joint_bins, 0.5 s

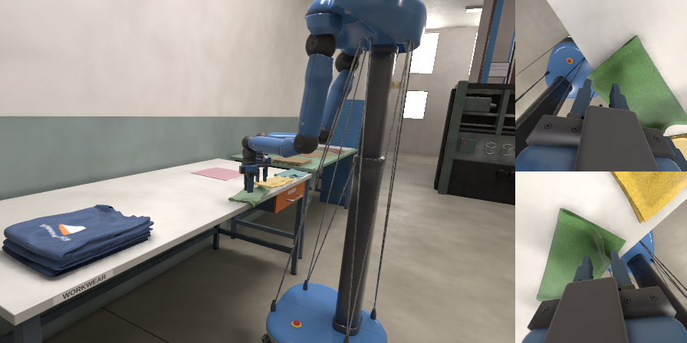R joints -18 6 81 1 -90 57, 444 -96 868, -5 0 -100, -63 -77 3, 34. L joints -16 -2 91 1 -91 64, 397 124 868, -4 0 -100, 75 -66 -3, 34. Torso joints 835. Base. Camera -317 1426 1266, 45 -87 -20, -88 -47 7

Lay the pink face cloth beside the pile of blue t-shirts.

134 148 121 119 128 132 129 130 159 112 118 126 118 130 128 128 128 128
